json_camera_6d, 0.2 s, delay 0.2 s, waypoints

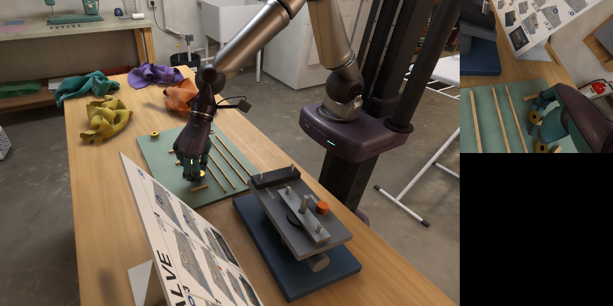R -79 52 714, -1 80 59, -38 55 -75, 21, tips 15 28 124, 24 64 126, 6 64 125, -10 41 58, -22 41 52. Base. Camera 492, 1 -80 -59
{"arm": {"position": [-0.079, 0.052, 0.714], "rotation": [0.926, 0.233, -0.296, -0.377, 0.546, -0.748], "gripper": 0.021, "thumb": [0.015, 0.028, 0.124], "index": [0.024, 0.064, 0.126], "middle": [0.006, 0.064, 0.125], "ring": [-0.010, 0.041, 0.058], "little": [-0.022, 0.041, 0.052]}, "base": [0.000, 0.000, 0.000]}

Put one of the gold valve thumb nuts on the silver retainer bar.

{"arm": {"position": [-0.076, 0.001, 0.673], "rotation": [0.930, 0.229, -0.286, -0.366, 0.544, -0.755], "gripper": 0.007, "thumb": [0.016, 0.038, 0.122], "index": [0.023, 0.059, 0.124], "middle": [0.006, 0.062, 0.124], "ring": [-0.010, 0.042, 0.057], "little": [-0.022, 0.042, 0.051]}, "base": [0.000, 0.000, -0.001]}
